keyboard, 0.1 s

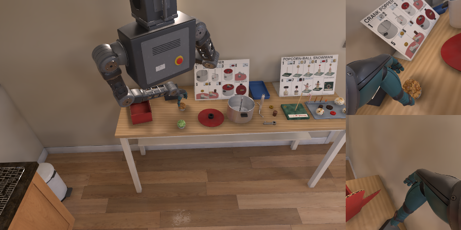R -207 915 1516, -1 100 3, -54 -4 84, 96, tips 15 -12 123, 21 106 124, 4 106 125, -13 107 122. L 7 1144 1357, 3 100 5, -54 5 -84, 81, tips 15 2 125, 21 -95 125, 4 -95 125, -12 -95 122. Base. Camera 1221, -4 69 73, 100 6 0

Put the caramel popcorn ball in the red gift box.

L> f10 s1 i1 e2 l1 x14 thumb 0 -6 0 index 0 6 0 middle 0 6 0 ring 0 6 0
